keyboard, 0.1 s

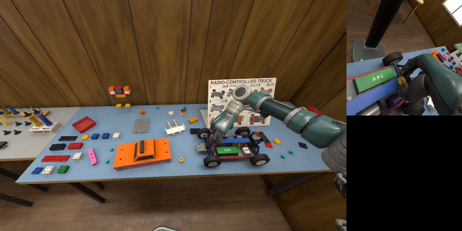R 222 459 336, -4 100 -2, -75 -4 -65, 29, tips 15 25 124, 24 69 125, 6 69 125, -10 40 66, -21 39 60. Base. Camera 1392, 0 68 74, 100 0 0

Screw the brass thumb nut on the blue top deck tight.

> a1 f1 q10 x1
